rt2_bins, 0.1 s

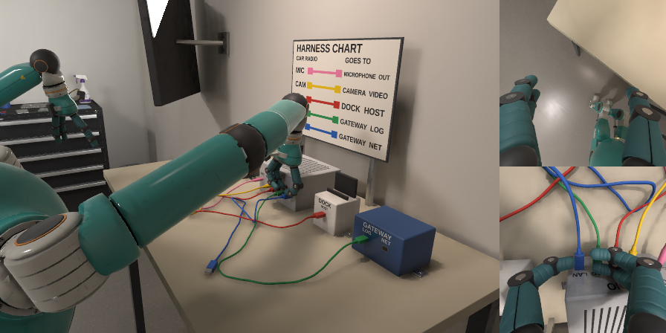R 686 -104 58, -1 11 -99, 18 98 11, 21, tips 0 -19 130, 12 18 130, -12 20 131. L 340 419 164, 24 9 -97, 33 -94 0, 126, tips 0 75 145, 12 -74 147, -12 -74 147. Base. Camera 0 -706 432, 65 69 -31, 73 -68 0

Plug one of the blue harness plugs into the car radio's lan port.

0 121 132 131 124 129 127 203 128 124 127 128 132 128 128 130 127 128 128 128 128 128 128 0 128 128 128 128 128 128 128 128 128 128 128 128
